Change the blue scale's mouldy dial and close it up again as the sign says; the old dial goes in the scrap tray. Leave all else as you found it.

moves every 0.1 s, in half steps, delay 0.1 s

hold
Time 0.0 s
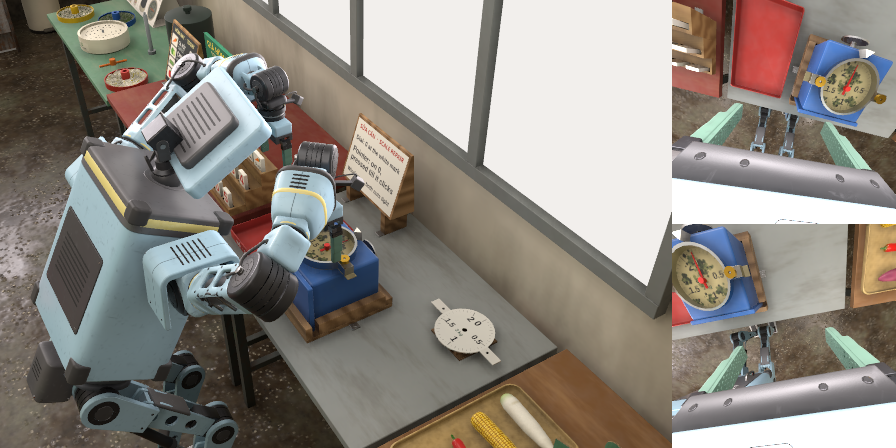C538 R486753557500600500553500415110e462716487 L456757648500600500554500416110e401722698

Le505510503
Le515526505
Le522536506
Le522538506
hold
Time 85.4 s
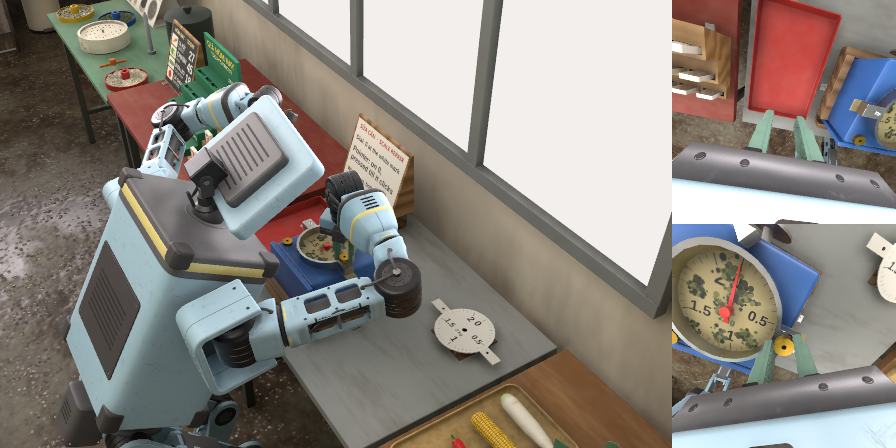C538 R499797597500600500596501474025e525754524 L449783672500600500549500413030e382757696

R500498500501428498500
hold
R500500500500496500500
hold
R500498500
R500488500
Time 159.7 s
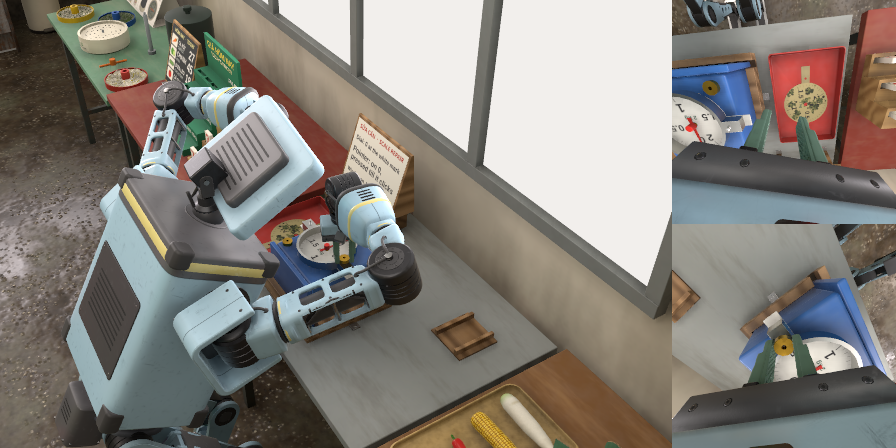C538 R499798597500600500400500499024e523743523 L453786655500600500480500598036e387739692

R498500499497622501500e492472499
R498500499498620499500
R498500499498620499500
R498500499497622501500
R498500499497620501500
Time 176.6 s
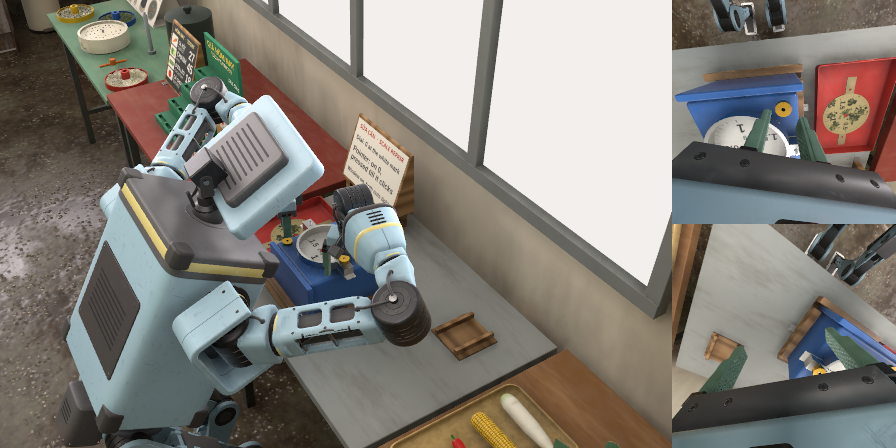C538 R504785567500600500404500526110e524741493 L461795623500600500480500598036e414732683

L500540500e508512501
L500524500
L500510500
hold
hold
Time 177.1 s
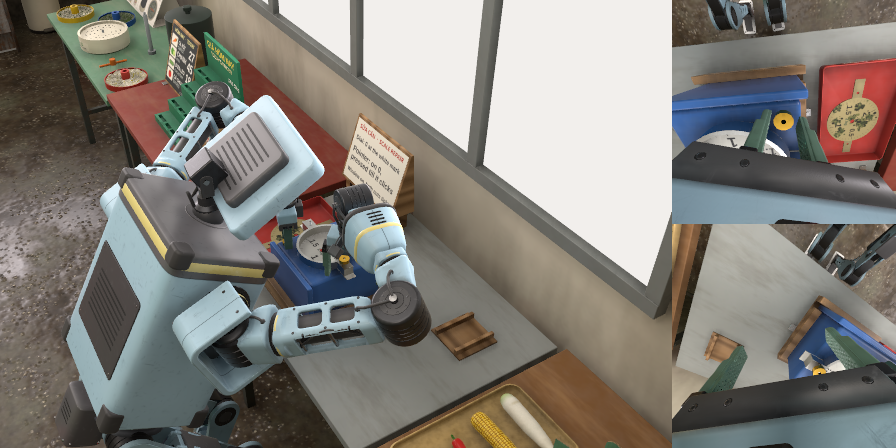C538 R504785567500600500404500527110e524741493 L461804622500600500480500598036e416735683

L500500500500500500464
hold
hold
hold
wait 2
L500478500
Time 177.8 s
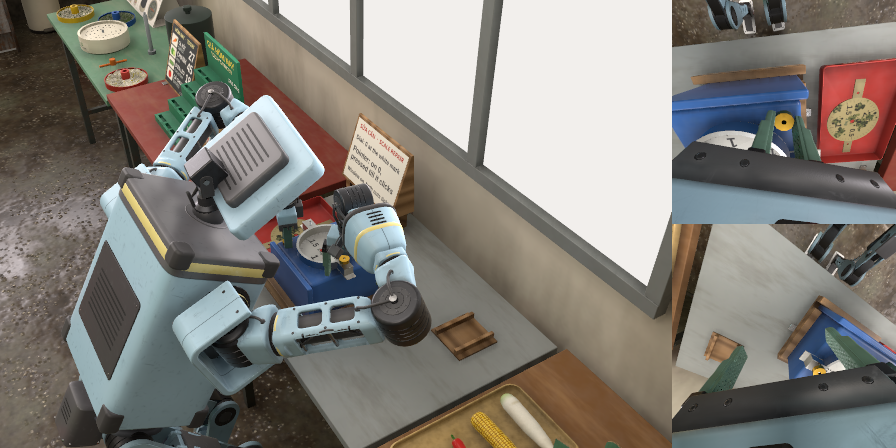C538 R504785567500600500404500527110e524741493 L461804622500600500480500598025e416735683

L502458501500492500500
L507450505500458500500
L513454510500420500500
L520458515500400500500e493482495
L525468517500396500500
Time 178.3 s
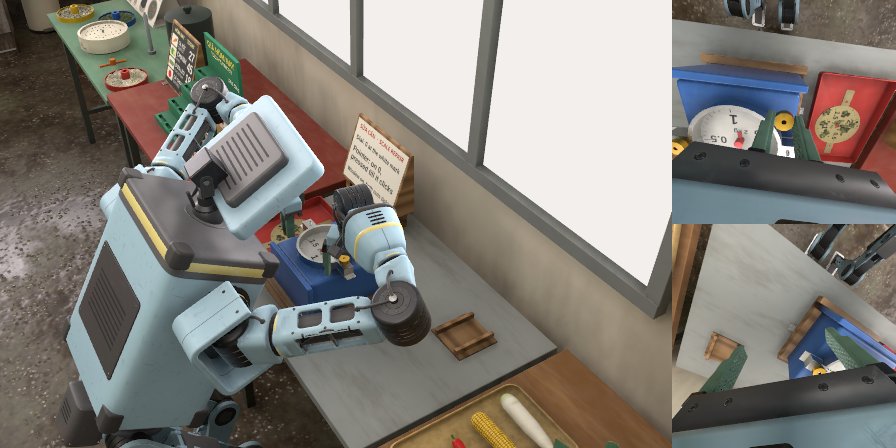C538 R504785567500600500404500527110e524741493 L463795623500600500452500587025e414731682

L532482522500394500500
L537492526500394500500e506506500
L540498528500392500500
L540500528501396498500
L533500525501412498500
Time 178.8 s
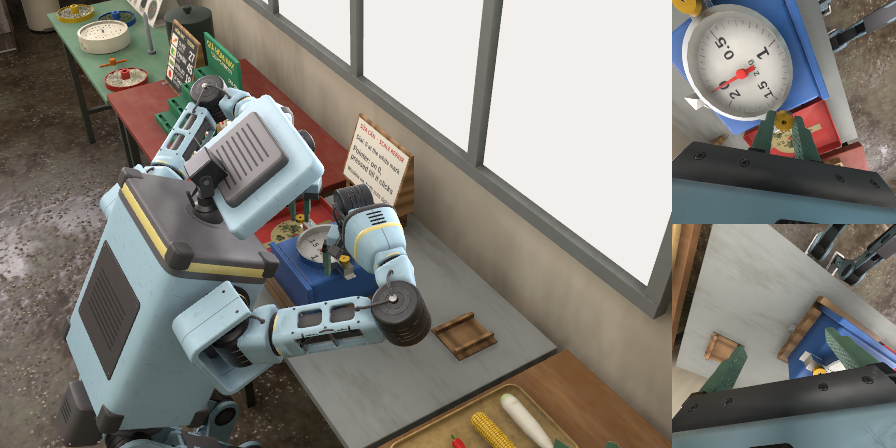C538 R504786567500600500404500527110e524741493 L471790630499600500400499508025e415730681

L526500520501430498500
L515502511500460500500
L505504504500486500500
L500504500
hold
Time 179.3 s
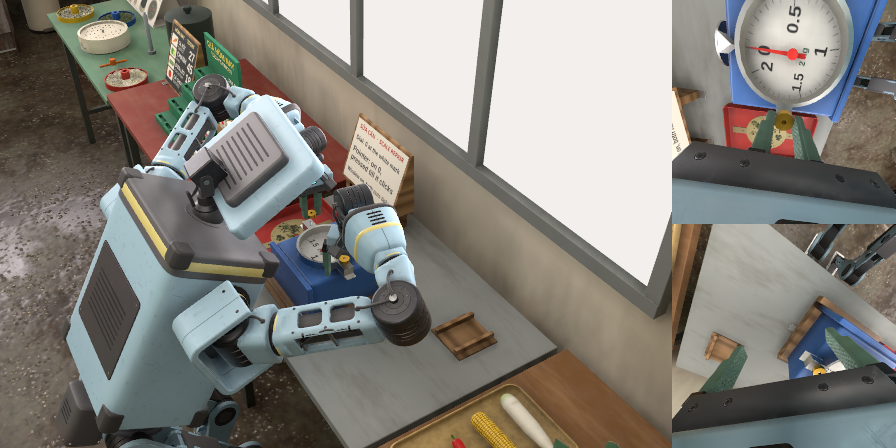C538 R504785567500600500404500527110e524741493 L477791634500600500410500457025e416728680

hold
L500502500
hold
L500500500
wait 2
L495506507
L493512512
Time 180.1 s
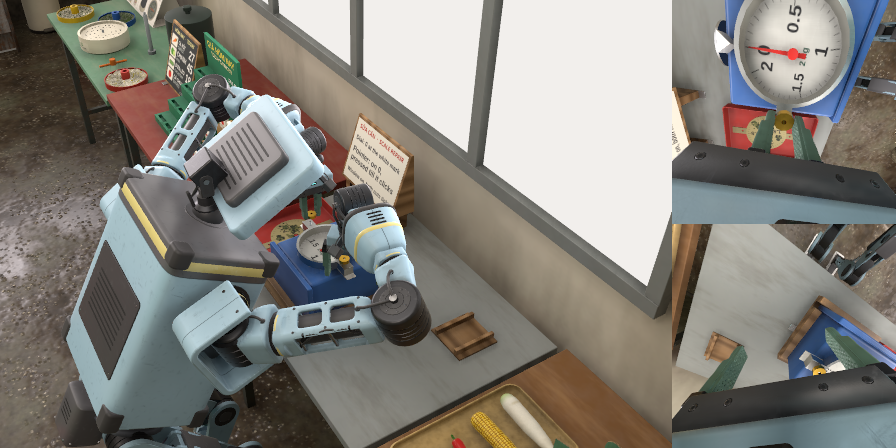C538 R504785567500600500404500527110e524741493 L477791634500600500409500458025e416729680

L494516510
L498514504
L500514500
L500514500
L500514500
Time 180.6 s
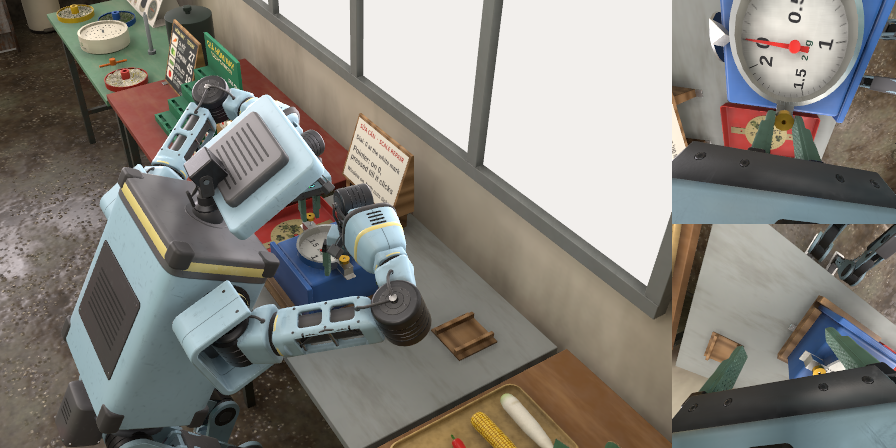C538 R504785567500600500404500527110e524741493 L476795636500600500409500458025e415730681

L500514500
hold
hold
L500502500
hold
L500502500500508500500
